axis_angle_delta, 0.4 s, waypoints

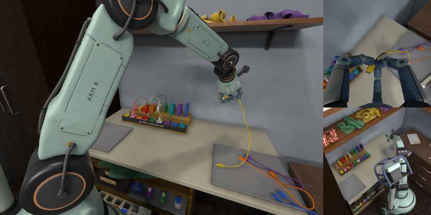R 567 -347 320, 61 -24 -75, -79 -28 -55, 5, tips 0 -15 132, 1 2 132, -12 8 132. Base. Camera -149 -291 551, 85 35 -40, 38 -93 0

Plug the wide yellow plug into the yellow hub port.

position: 0.6 2.4 1.8; rotation: -0.60 -0.58 0.56 4.5; gripper: 0.0; thumb: 0.0 0.4 -0.2; index: -0.2 -0.2 -0.3; middle: 0.3 -0.2 -0.2
base: 0.0 0.0 0.0
